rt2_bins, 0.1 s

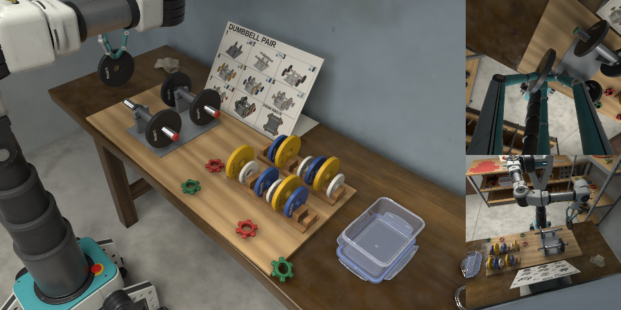R 446 177 246, -1 -1 -100, 0 -100 1, 4, tips 0 -16 198, 3 4 199, -3 4 198. Base. Camera -70 -882 797, 53 53 -66, 71 -71 0

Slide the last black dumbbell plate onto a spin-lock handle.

0 128 129 111 128 128 128 160 128 128 128 128 128 128 128 128 128 128 128 128
